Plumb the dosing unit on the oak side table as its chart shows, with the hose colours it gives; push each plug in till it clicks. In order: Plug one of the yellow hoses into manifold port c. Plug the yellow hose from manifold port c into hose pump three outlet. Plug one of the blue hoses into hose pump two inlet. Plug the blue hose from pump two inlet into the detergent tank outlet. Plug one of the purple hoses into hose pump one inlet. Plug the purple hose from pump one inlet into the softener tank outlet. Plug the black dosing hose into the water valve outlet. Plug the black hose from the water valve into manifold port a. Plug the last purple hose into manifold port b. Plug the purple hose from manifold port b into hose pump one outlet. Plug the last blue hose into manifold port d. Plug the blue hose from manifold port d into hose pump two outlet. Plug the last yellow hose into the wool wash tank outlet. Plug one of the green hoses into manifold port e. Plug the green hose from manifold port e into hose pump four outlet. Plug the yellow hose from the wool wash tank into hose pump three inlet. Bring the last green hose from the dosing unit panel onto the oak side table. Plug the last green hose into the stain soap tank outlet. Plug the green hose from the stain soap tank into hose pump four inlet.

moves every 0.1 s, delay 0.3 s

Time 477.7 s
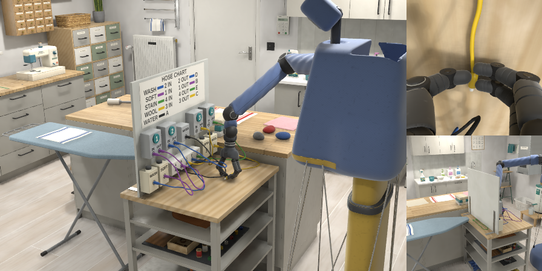C518 R528771901494599487583498444003t500484658i515507660m485513660e614621939

R521454503498520506500t500509495i500491495m500492496
R510455503497522509500t500510495
R503456503497523510500
R501456503496524510500e548490501
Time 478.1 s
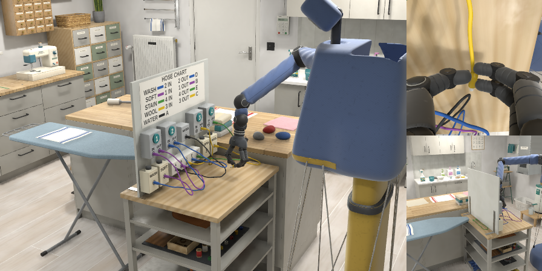C518 R540752903484598490567503426004t500484658i515508661m485513660e640612946

R499457503497524509500
R496457505498524508500
R491460508499525506500
R485462511500525503500
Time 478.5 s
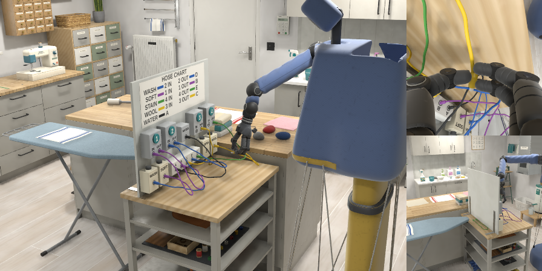C518 R540733905467594494536507407003t500484658i515507661m485513660e660607947

R479465513501525499500
R473468516502525496500e455480501
R469470518503525493500
R468472519504524491500
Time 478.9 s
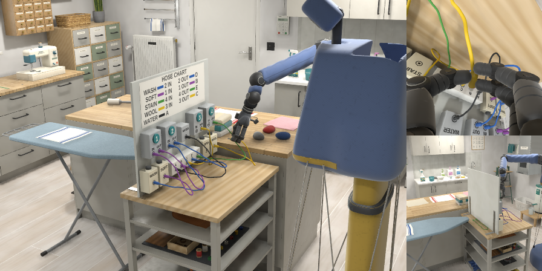C518 R535717910462592507499507400003t500484658i515507661m485513660e660603947

R465475521504524490500
R463479522504524489500e421478485
R462495523504518488500e420477480
R462515523504510488500e424486477
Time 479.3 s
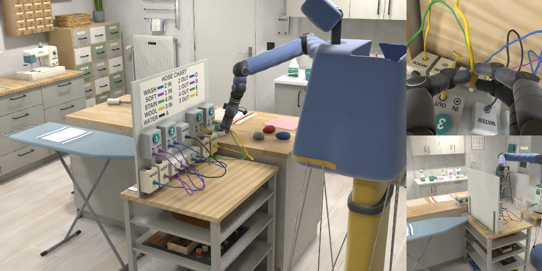C518 R521706920477595521465512407003t500484658i515507661m485513660e634594945

R466526521504504490500e438500479
R471527518503501494500
R477522515502500497500
R481516511
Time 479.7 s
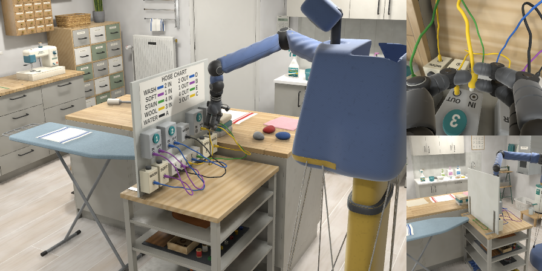C518 R506710930496596528452523415003t500484658i515507661m485513660e604588936

R487510506
hold
Rt500508496i500492496
Rt500507497i500493496m500494497
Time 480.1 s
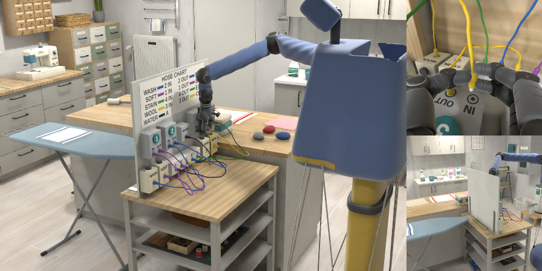C518 R497717936499596529452525416003t500484658i515507661m485513660e594593932

hold
Rt500506497i500494496
R499498499501499500500t500504498i500496497m500496498
R496497500501497501500
